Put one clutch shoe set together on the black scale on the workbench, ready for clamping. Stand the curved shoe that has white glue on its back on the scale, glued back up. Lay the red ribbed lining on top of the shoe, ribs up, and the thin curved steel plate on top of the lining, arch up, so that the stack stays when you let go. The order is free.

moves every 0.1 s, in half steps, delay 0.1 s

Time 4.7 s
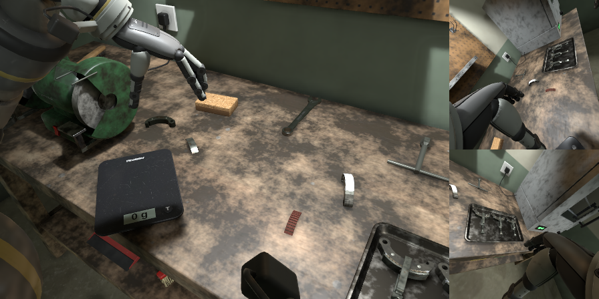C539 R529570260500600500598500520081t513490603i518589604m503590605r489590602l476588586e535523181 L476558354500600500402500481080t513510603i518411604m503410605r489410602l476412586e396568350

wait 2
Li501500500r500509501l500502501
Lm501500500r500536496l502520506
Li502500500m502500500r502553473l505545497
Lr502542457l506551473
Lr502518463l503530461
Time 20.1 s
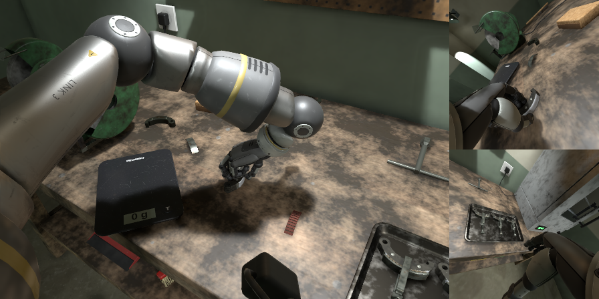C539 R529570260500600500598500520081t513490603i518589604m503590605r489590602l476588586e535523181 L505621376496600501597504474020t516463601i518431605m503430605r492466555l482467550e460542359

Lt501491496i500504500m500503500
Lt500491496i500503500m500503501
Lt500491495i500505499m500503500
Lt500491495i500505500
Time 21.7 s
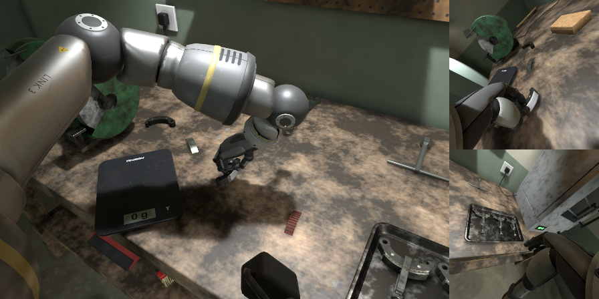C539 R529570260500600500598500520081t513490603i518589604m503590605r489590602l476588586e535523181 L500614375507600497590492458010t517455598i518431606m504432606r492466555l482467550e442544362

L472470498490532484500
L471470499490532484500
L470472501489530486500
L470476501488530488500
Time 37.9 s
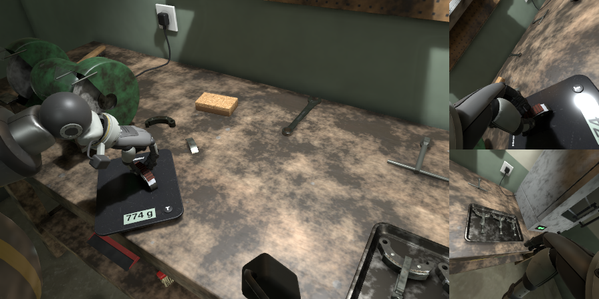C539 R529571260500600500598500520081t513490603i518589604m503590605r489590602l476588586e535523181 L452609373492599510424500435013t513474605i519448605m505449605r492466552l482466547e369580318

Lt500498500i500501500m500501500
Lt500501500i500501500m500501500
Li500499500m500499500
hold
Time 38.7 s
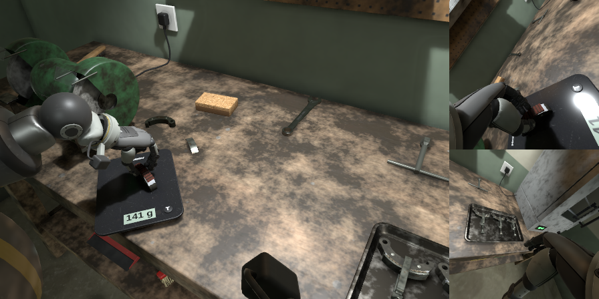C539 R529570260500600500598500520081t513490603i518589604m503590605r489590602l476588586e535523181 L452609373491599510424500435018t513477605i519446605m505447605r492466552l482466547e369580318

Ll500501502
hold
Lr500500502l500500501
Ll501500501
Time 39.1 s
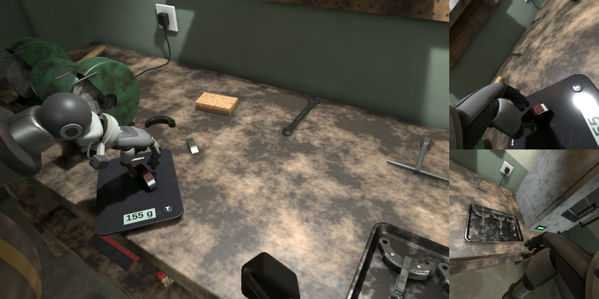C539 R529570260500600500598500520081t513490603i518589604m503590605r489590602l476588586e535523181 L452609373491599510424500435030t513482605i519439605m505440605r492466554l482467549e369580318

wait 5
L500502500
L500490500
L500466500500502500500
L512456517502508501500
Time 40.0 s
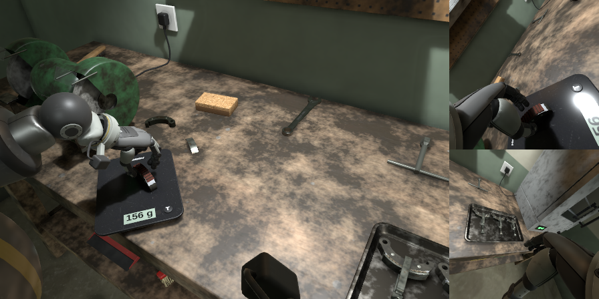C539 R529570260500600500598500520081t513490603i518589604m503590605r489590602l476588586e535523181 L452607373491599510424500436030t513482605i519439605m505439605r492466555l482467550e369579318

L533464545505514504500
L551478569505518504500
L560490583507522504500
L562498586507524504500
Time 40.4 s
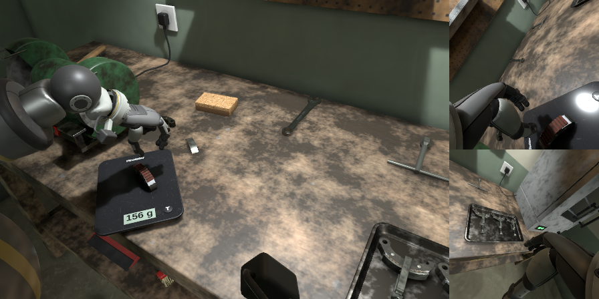C539 R529571260500600500598500520081t513490603i518589604m503590605r489590602l476588586e535523181 L459601384490599513417499444030t513482605i519439605m505439605r492466555l482467550e378575332

L564504587507524504500
L557520579507522504500
L545544562508520502500e543482539
L527554540508518502500e525490521
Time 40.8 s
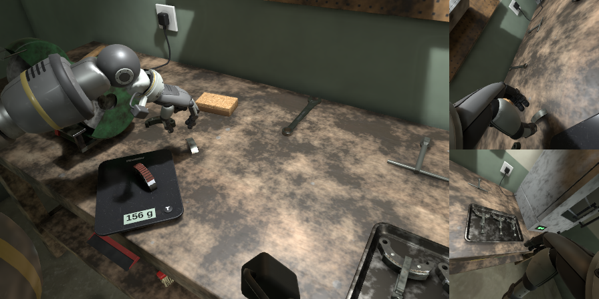C539 R529571260500600500598500520081t513490603i518589604m503590605r489590602l476588586e535522181 L472603402490597520409499460030t513482605i519439605m505439605r492466555l482467550e389571345

L510550516506512501500
L503538504504506500500
L500524500
L498514499
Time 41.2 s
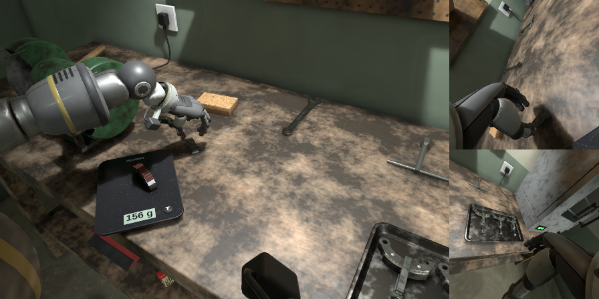C539 R529571260500600500598500520081t513490603i518589604m503590605r489590602l476588586e535523181 L474613405491597525406500467030t513482605i519439605m505439605r492466555l482467550e391571346

L499508497
hold
hold
L500500500
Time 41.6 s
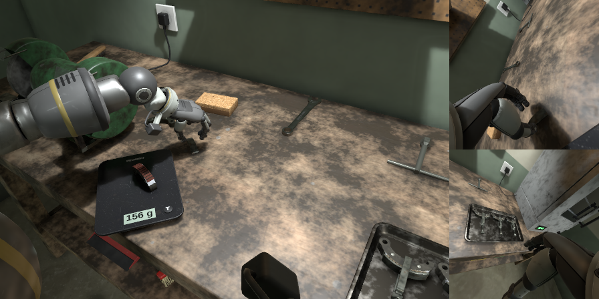C539 R529570260500600500598500520081t513490603i518589604m503590605r489590602l476588586e535522181 L474614405491597525406500467030t513482605i519439605m505439605r492466555l482467550e391571345

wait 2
L500516500500498500500
L498528499498496499500
L497530501498494499500
L497526501500496500500
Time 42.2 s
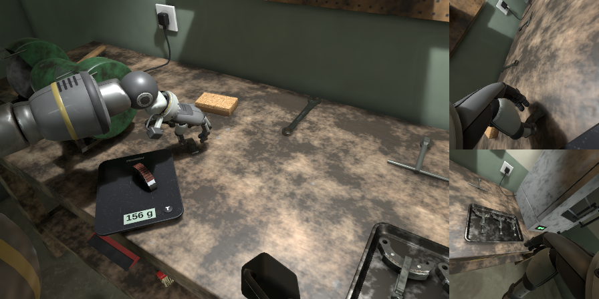C539 R529571260500600500598500520081t513490603i518589604m503590605r489590602l476588586e535522181 L474618405491597524406500465030t513482605i519439605m505439605r492466555l482467550e391572345

L500518500
L500512500
Li501499500
hold
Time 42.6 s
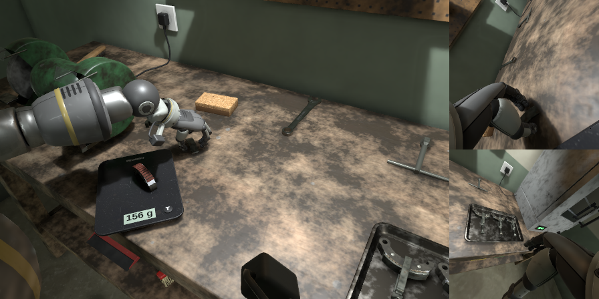C539 R529570260500600500598500520081t513490603i518589604m503590605r489590602l476588586e535522181 L474621405491597524407501464030t513482605i519440605m505439605r492466555l482467550e391573345

hold
Li501498501
Lt500497500i501499501m500501501
L497502501t500494500i501503501m500504501
L497498501t500494499i501504500m500505500
Lt500494500i500505500m500506500
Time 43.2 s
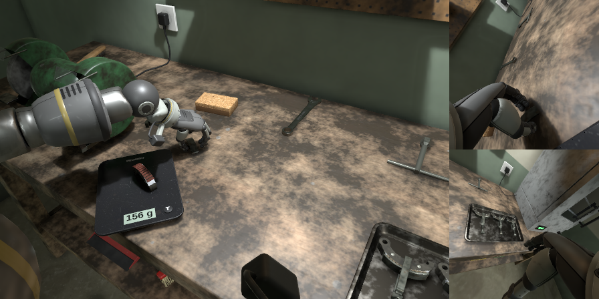C539 R529571260500600500598500520081t513490603i518589604m503590605r489590602l476588586e535523181 L474621405491597524407501464024t513478605i520441606m505442606r492466555l482467550e391573345

Li500506500m500506500
Lt500497500i500505500m500505500
Lt500495500i500506500m500506500
Lt500499500i500506500m500500499
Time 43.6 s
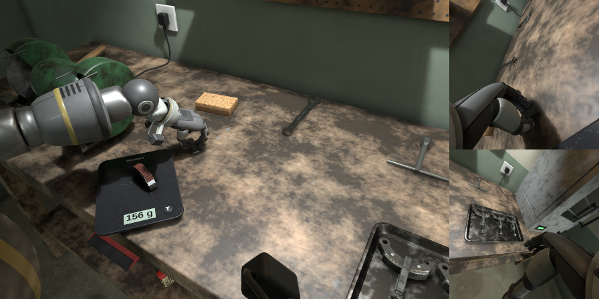C539 R529570260500600500598500520081t513490603i518589604m503590605r489590602l476588586e535522181 L474621405491597524407500464015t513475605i520447606m505448606r492466555l482467550e391573345

Lt500495498i499502499m500502498
Lr500500498l500500499
Lt501494498l500500498
L500496500r500500498
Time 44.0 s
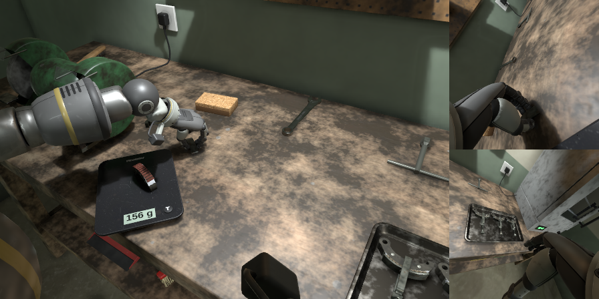C539 R529570260500600500598500520081t513490603i518589604m503590605r489590602l476588586e535522181 L474621405491597524407500464014t512475604i520448605m505448605r492466554l482467549e391573345

L500478500500498500500
L500458500502496501500r500499498l500499499
L500434500504492502500
L498420495504488502500
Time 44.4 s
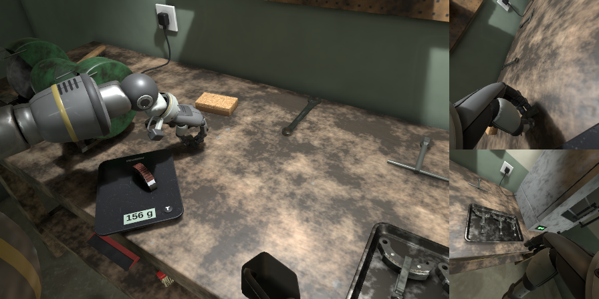C539 R529570260500600500598500520081t513490603i518589604m503590605r489590602l476588586e535522181 L474614405490596524408500462014t513474604i520447605m505448605r492466552l482467547e390572345

L485422468504486502500e484488492
L466438441505484503500
L456462422507482504500
L450484415506482505500
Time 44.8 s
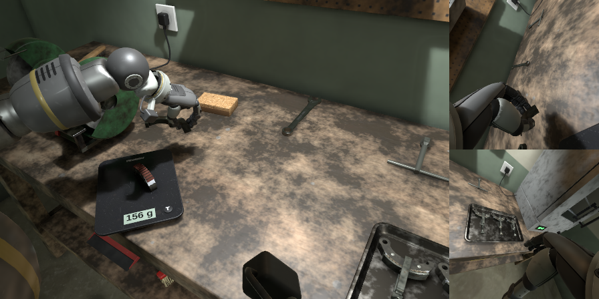C539 R528570260500600500598500520081t513490603i518589604m503590605r489590602l476588586e535522181 L469599397486595527412500452014t513474604i520447605m505448605r492465552l482466547e384572340

L452496412505482504500
L449500413505482503500
L452508416503484504500
L459516429503486504500e464504451
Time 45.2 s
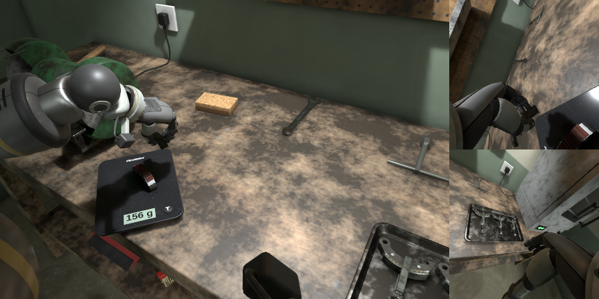C539 R529570260500600500598500520081t513490603i518589604m503590605r489590602l476588586e535522181 L458598378480594529420501440014t513474604i520447605m505448605r492465552l482466547e374575328

L476526457503490504500
L492530485501494503500
L499524497
L500516500
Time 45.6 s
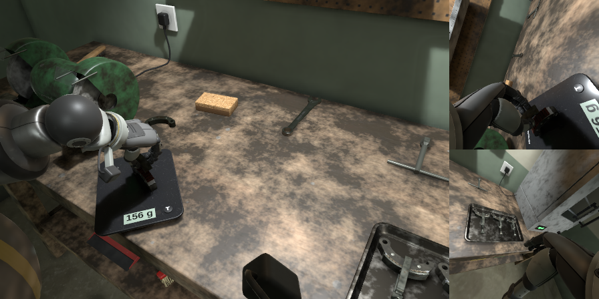C539 R529570260500600500598500520081t513490603i518589604m503590605r489590602l476588586e535522181 L454604370476593528424500435014t513474604i520447605m505448605r492465552l482466547e371576323

L500508500t499496499m500502500
L502504501
hold
hold
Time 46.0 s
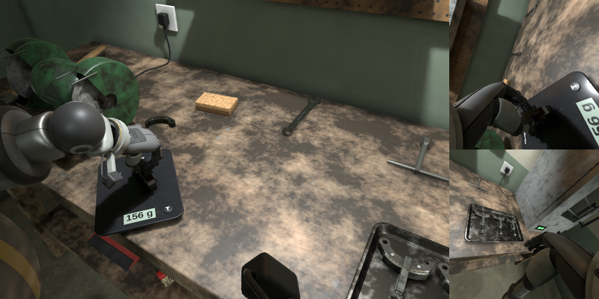C539 R529570260500600500598500520081t513490603i518589604m503590605r489590602l476588586e535522181 L454605370476593528424500435014t512474604i520448605m506447606r492465552l482466547e371576323

hold
L500512500500494500500
L501524498502488501500
L501522498502490501500
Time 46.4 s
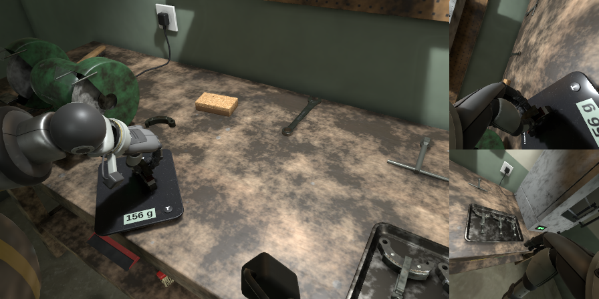C539 R529570260500600500598500520081t513490603i518589604m503590605r489590602l476588586e535522181 L454607370475593528426500433014t512474604i520448605m506447606r492465552l482466547e372577324

L500512500
hold
hold
Lt501496500m500503499
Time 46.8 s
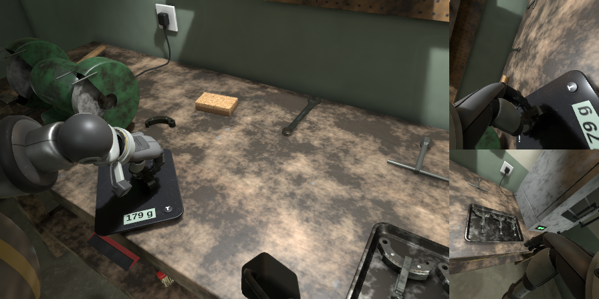C539 R529570260500600500598500520081t513490603i518589604m503590605r489590602l476588586e535522181 L454609370474593527428500431014t512474604i520448605m506448606r492465552l482466547e372578324

hold
hold
hold
Lt501497499
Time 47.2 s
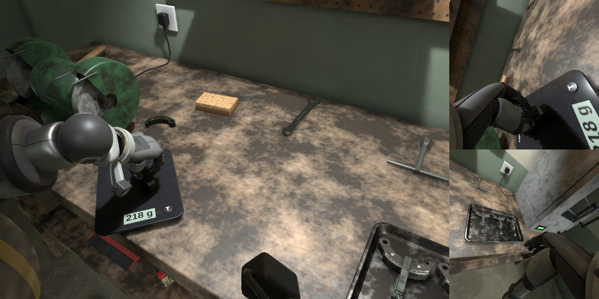C539 R529570260500600500598500520081t513490603i518589604m503590605r489590602l476588586e535522181 L454609370474592527428500431014t512474605i520448605m506448606r492465552l482466547e372578324

L500502500t500499500i500501500m500501500
Lt500501500i500499500m500499500
hold
Lt500501500i500499500m500499500
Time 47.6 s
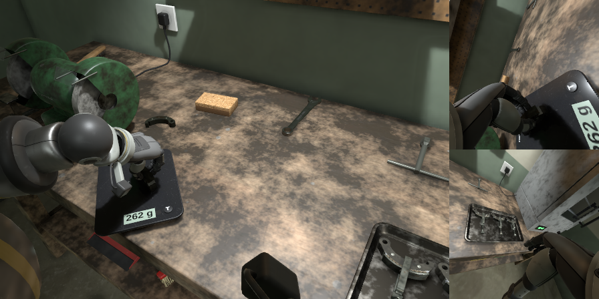C539 R529570260500600500598500520081t513490603i518589604m503590605r489590602l476588586e535522181 L454609370474592527428500431016t512476605i520447605m506447606r492465552l482466547e372578324

Lt500501500i500498500m500498500
Lt500503500i500496500m500497500
Lt500506500i500493500m500493500r500500501l500500501
Lt500508499i500491500m500491499r500500502
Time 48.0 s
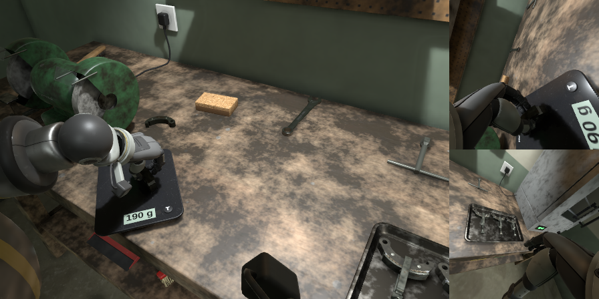C539 R529570260500600500598500520081t513490603i518589604m503590605r489590602l476588586e535522181 L454610370474592527428500431021t512478605i520444605m506445606r492465552l482466547e372578324

Lt500509499i500490500m500490499r500501503l500500501
Lt500508500i500492500m500492500l500500501
Li500496500l500500501
Ll500500501
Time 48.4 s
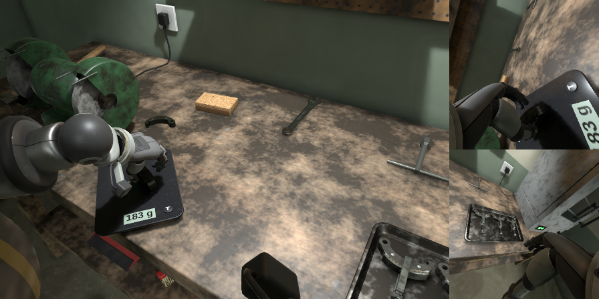C539 R529570260500600500598500520081t513490603i518589604m503590605r489590602l476588586e535522181 L454610370474592527428500431042t512488605i520433605m506433605r492466555l482466548e372578324

Ll500501502
hold
Lr500500501
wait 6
L500496500
L500476500498500499500
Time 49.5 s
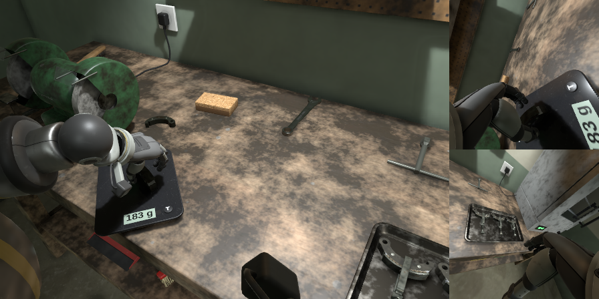C539 R529570260500600500598500520081t513490603i518589604m503590605r489590602l476588586e535522181 L454609370474593527428500431045t512490605i520432605m506432606r492466556l482467550e372578324

L501454498497500496500
L512430495491500491500
L523416489483500485500
L544424479480500481500e537488547
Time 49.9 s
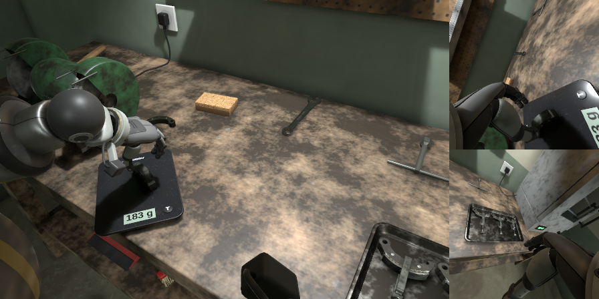C539 R529570260500600500598500520081t513490603i518589604m503590605r489590602l476588586e535522181 L457596368480596521428500431045t512490605i520432605m506432606r492466556l482467550e375577328

L557440470482500482500
L552460472486500488500
R500500500 L536474482490500493500
L518488491495500496500
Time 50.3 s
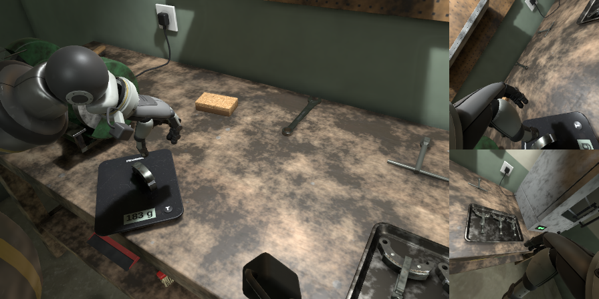C539 R529571260500600500598500520081t513490603i518589604m503590605r489590602l476588586e535523181 L467586363489599511428500431045t512490605i520432605m506432606r492466556l482467550e382575338

hold
L502500501
hold
hold
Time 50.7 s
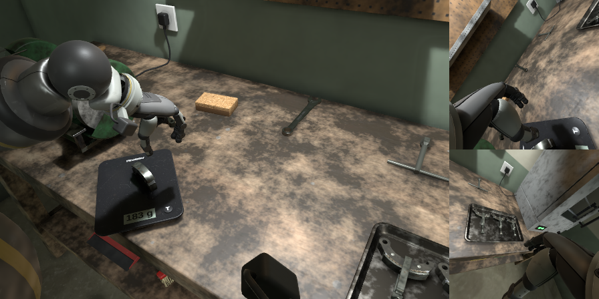C539 R529571260500600500598500520081t513490603i518589604m503590605r489590602l476588586e535523181 L468586363490599510428500431045t512490605i520432605m506432606r492466556l482467550e383574338

hold
hold
hold
hold
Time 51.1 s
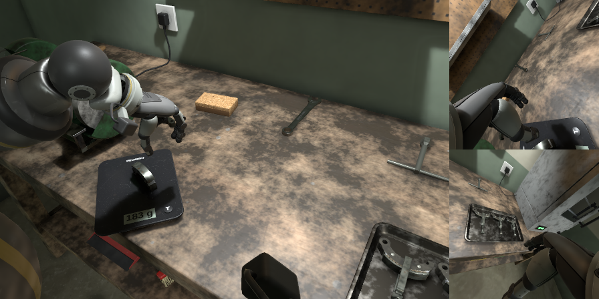C539 R529571260500600500598500520081t513490603i518589604m503590605r489590602l476588586e535523181 L468586363490599510428500431045t512490605i520432605m506432606r492466556l482467550e383574338

hold
hold
hold
hold
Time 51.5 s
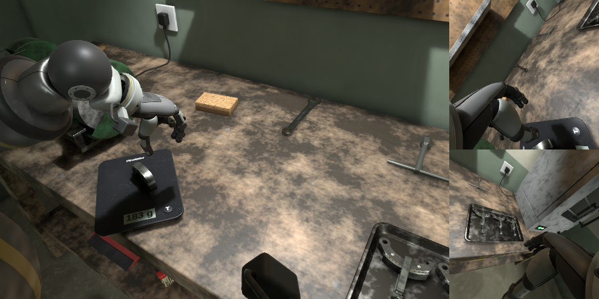C539 R529571260500600500598500520081t513490603i518589604m503590605r489590602l476588586e535523181 L468586363490599510428500431045t512490605i520432605m506432606r492466556l482467550e383574338

done
